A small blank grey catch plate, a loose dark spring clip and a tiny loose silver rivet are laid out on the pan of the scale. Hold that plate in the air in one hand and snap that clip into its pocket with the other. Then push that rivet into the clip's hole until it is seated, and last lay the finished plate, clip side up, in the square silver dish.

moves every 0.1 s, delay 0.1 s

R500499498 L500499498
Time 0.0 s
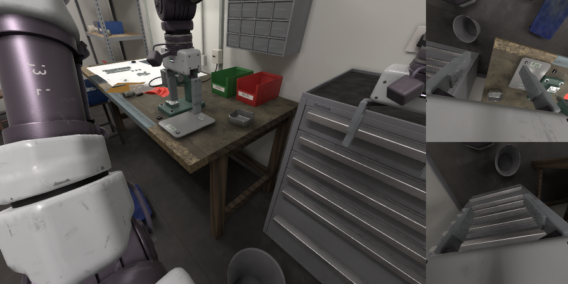C535 R579557313500600500435500576104e557488242 L484558372500600500435500576104e452487318

L500499499
L499499499500500499500
L499498500501501498500
L498497502501501497500
L498497503501501496500
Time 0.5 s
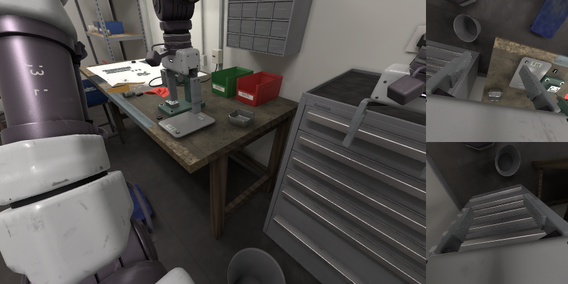C535 R579557313500600500435500576104e557488242 L483558373502600500435501576104e450487318

L497497505501502495500
R500500499 L497496506501503494500
L496495507502503492500e488504499
L495494508503503491500e485504498
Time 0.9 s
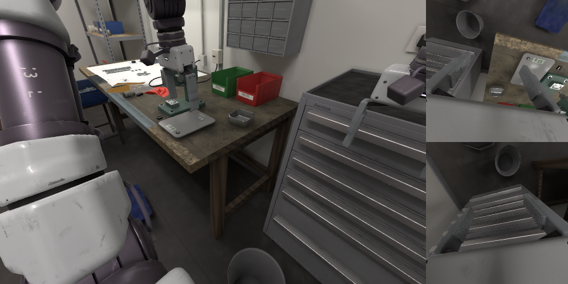C535 R579557313500600500435500576104e557488242 L482557376509600501438505578104e447488318

L494494510503504490500e483506499
L493493511504505489500e481508501
L492494513504505488500e479511501
L491493514505506487500e477512500
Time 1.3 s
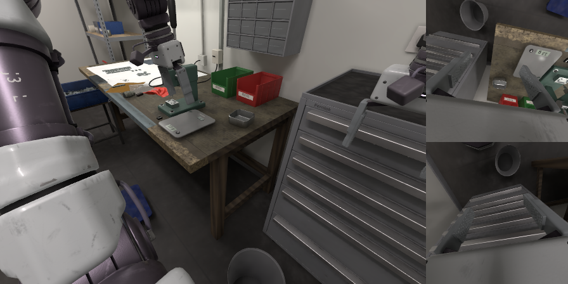C535 R579557313500600500435500576104e557488242 L479554381526596505445511583104e438491317

L489493515506506487500e476514500
L488492516507507486500e475516500
L488492516508507485500e475518501
L487493517510508485500
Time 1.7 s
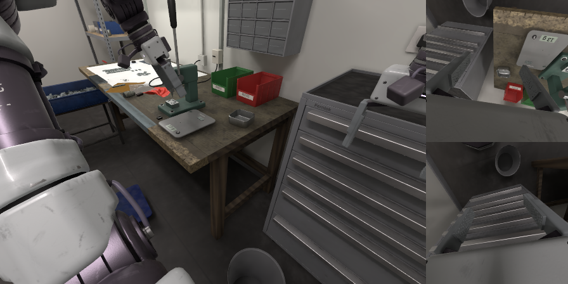C535 R579557313500600500435500576104e558488242 L475552388545589509455513588104e428497316

L486493518511508485500
L485494519512508484500
L485495519513508484500e476527503
L485497519514509484500e477529503
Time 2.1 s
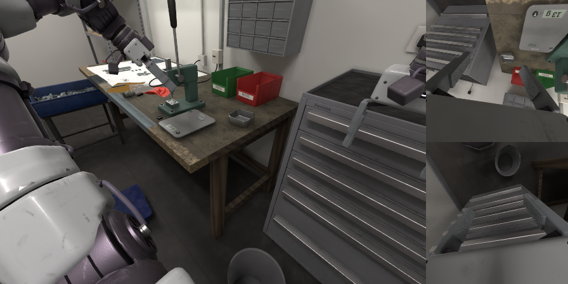C535 R580557313500600500435500576104e558488242 L469550396565574516468507595104e417507317

L485498519516509485500e479531505
L485500520518509485500e480535508
L486502520519509485500e483537510
L488504520521509486500e486539511
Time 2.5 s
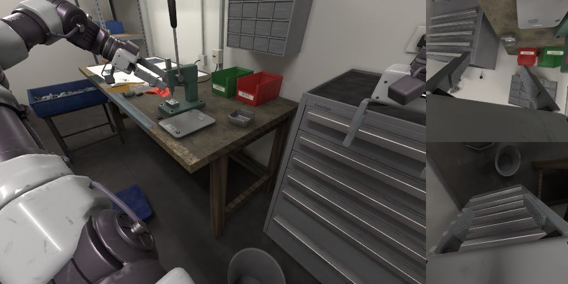C535 R580557313500600500435500576104e558488242 L463550405582554521481490598104e409521319

L490506520522509487500e490539512
L492507519524509488500
L494510519527509490500
L497512518530509492500
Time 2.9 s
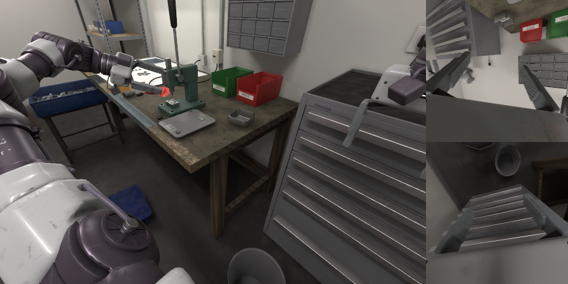C535 R580557313500600500435500576104e558488242 L460553413592531524490460591104e405536324

L500515517532509494500
L504516516535509496500
L508516514537509498500
L513516513541509501500
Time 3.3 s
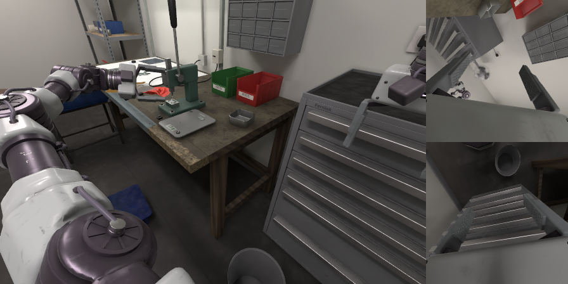C535 R580557313500600500435500576104e558488242 L460559419596515522496427568104e407547329

L519514512544508504500
L524512512547506506500
L529508513549504507500
L532503515550502508500
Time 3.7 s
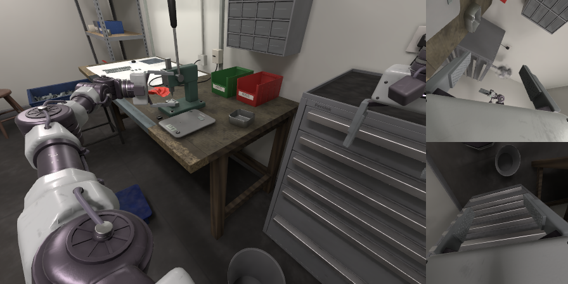C535 R580557313500600500435500576104e558488241 L470565426598507519507400503104e416558338

L535497518549498508500
L541490521550494506500
L547478525550490503500
L552466526547486499500e522505516
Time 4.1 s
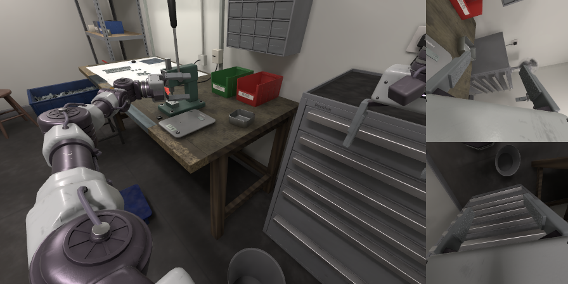C535 R580557313500600500435500576104e558488242 L486563434596499528517422439104e422560343

L554454524540483494500e524502515
L556439520536481488500e529500517
L554431513530481483500
R500499498 L546428506523482477500
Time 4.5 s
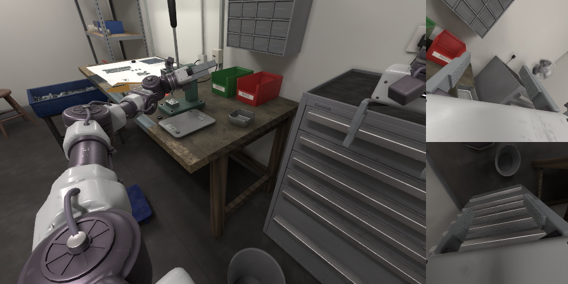C535 R580557313500600500435500576104e557488241 L508541443585469542527457414104e432560349

L538428498518484472500
L529430492512486467500
L519438489507487464500
L508449487501488461500e552510513
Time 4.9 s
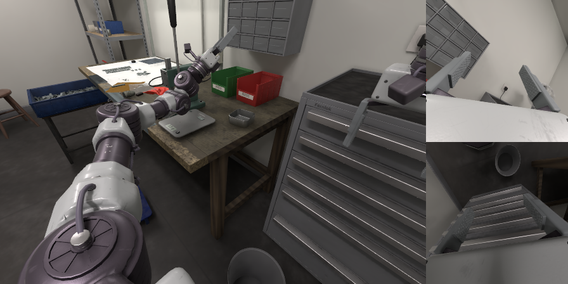C535 R579557313500600500435500576104e557488241 L520514441554431547529462412104e448563355

L498465488495489459500e554507511
L490482492489492458500
L484499498485494457500
L481517504480496456500e554510501
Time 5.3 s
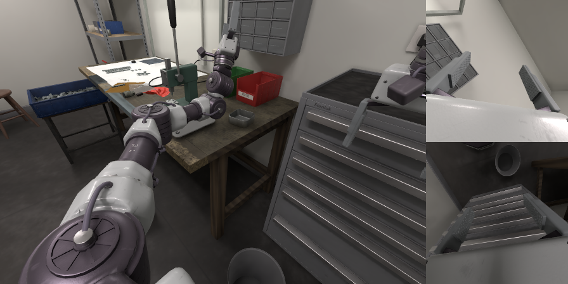C535 R579557313500600500435500576104e557488241 L518506439504421561512440421104e467566358

L480533510476499454500e552506499
L483545513474501452500e551503496
L488557513472503447500e551502493
L497566510472505440500e550498491
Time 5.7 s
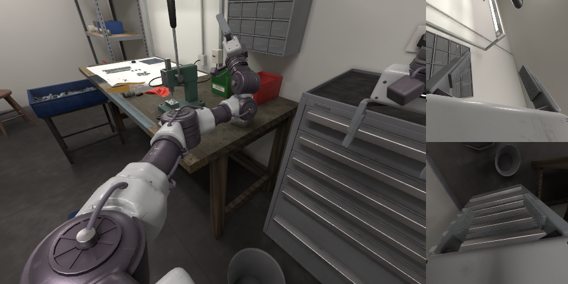C535 R579557313500600500435500576104e557488241 L511520443467452581471423443104e482568357

L510563504475506438500
L522547497481506442500
L528527493488507450500e534495489
L528507492495507459500e527497491
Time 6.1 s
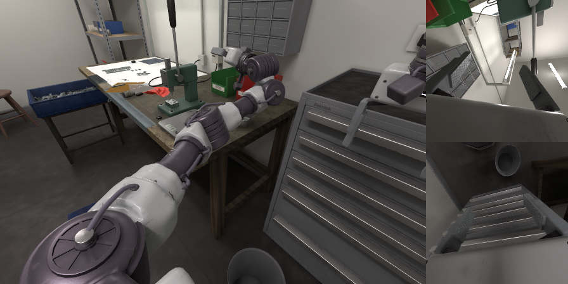C535 R579557313500600500435500576104e557488241 L518542445463515592412463471104e502565353

L524495492499507463500e522499492
L518490493501505467500e521500491
L513489494501503467500e518499491
L509492496501502468500e519501491
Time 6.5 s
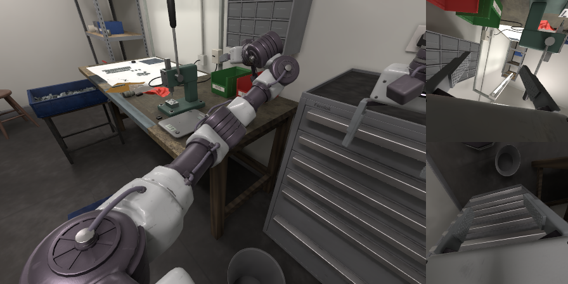C535 R579557313500600500435500576104e557488242 L526541443480529594403504478104e508565350

L504495497501500468500e517503491
L500501498499499469500e515504491
L496505498498497469500e515503491
L494510499497496469500e515503491
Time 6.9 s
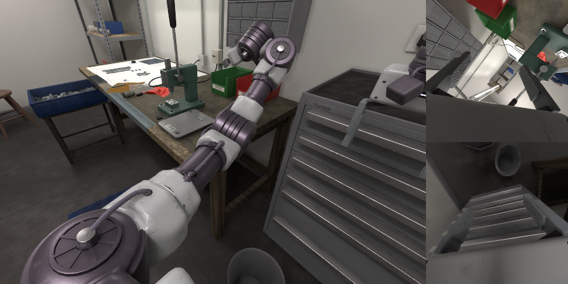C535 R579557313500600500435500576104e557488242 L527541442496536593417551477104e516565346

L492515499496495469500e514505491
L491518499496494470500e515504490
L491517498496492468500e516504489
L492514494497489464500e518502487
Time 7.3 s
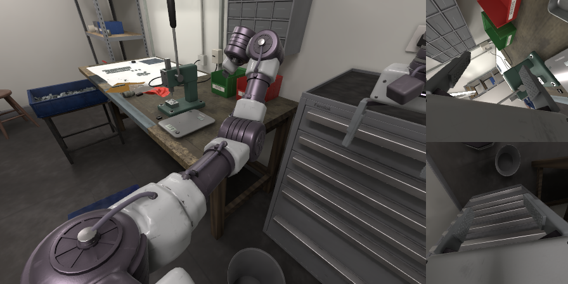C535 R579557313500600500435500576104e557488242 L524548443506541591449580468104e522567342

L491502489499485457500e523497483
L489490484501480451500e527490479
L485481481502477449500e526484478
L480480481502476452500e524483480
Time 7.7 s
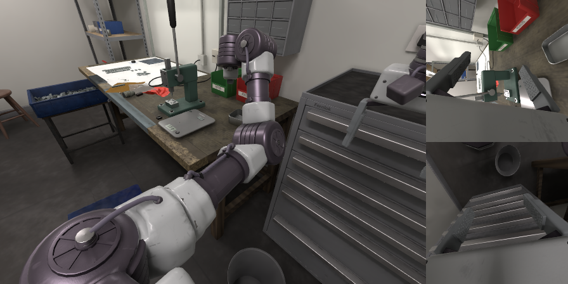C535 R579557313500600500435500576104e557488242 L520546438508536593516592463104e532563334

L474485484501475456500e519481483
L469494488500474460500e515482485
L466504492498473464500e511480488
L465514496495472469500e506478492
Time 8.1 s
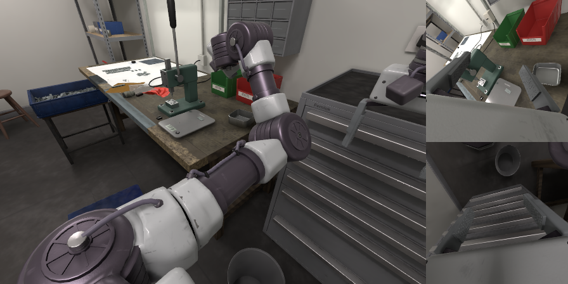C535 R579557313500600500435500576104e557488242 L508544433495535594574564480104e538556328

L466521499493472474500e500479498
L471525502493474479500e497480501
L477527503493477484500e496482501
L483525502494480488500e496482501
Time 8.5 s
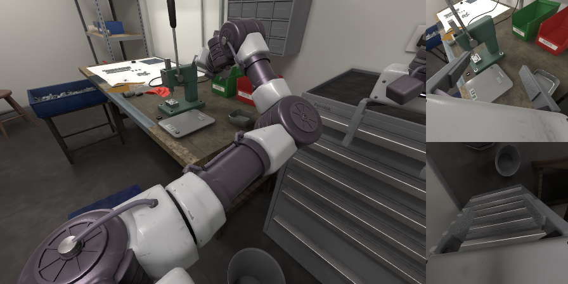C535 R579557313500600500435500576104e557488242 L496554435476549584593536506104e538547327

L488522501495482490500e495484502
L492519501496483491500e493485504
L496516500496484492500e492485504
L500513500498486493500e494486502
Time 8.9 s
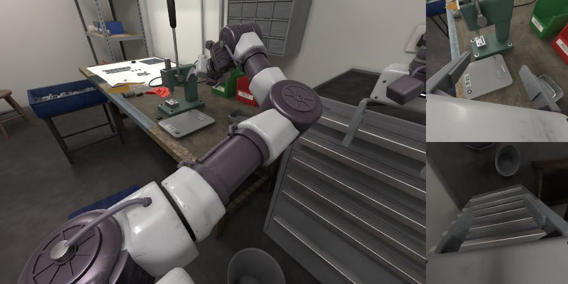C535 R579557313500600500435500576104e557488242 L493563436463558573593525527104e536540328

L503511499499487493500e494487502
L504508498500487493500e493488503
L506506497500488494500e493489503
L507504497500489494500e493490503
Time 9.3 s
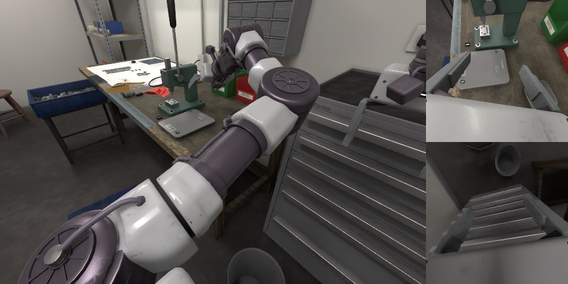C535 R579557313500600500435500576104e557488242 L494567435456562565588516544104e534535328

L508502497501490495500e494490502
L508501497502491495500
L509499496502492495500
L509498496502493496500
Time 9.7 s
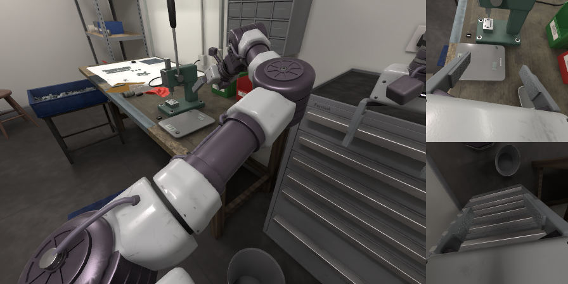C535 R579557313500600500435500576104e557488242 L498568435453564560583509555104e532531328

L509497496502493496500
L508498496502494496500
L507497496501495497500
L506497496501495497500e495493501
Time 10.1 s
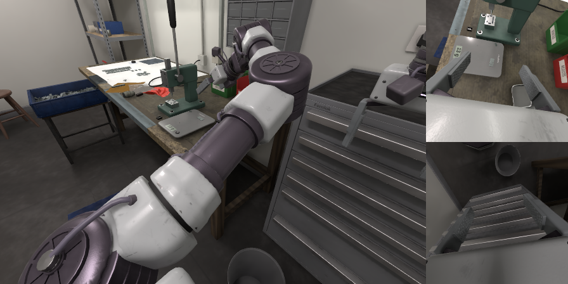C535 R579557313500600500435500576104e557488242 L501568434451565557578504563104e531529329

L506496497501496498500
L504497497501497498500
L503498497501498499500
L502498497501498499500
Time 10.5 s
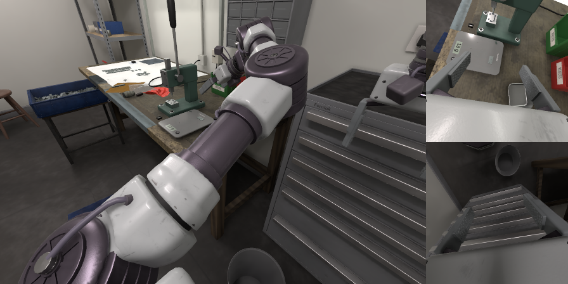C535 R579557313500600500435500576104e557488242 L503567433450566556575501566104e530527329

hold
hold
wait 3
L499498497
hold
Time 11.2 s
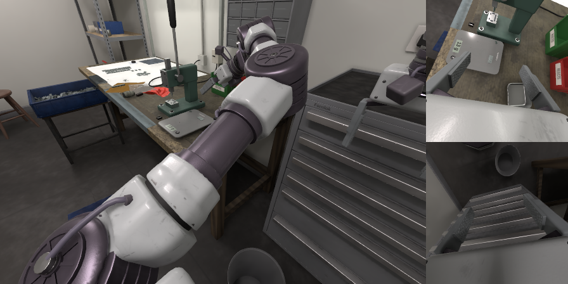C535 R579557313500600500435500576104e557488242 L504567433449566556574500567104e530527328

hold
L500498498
hold
hold
R494506505501500502460 L497499500500500499460
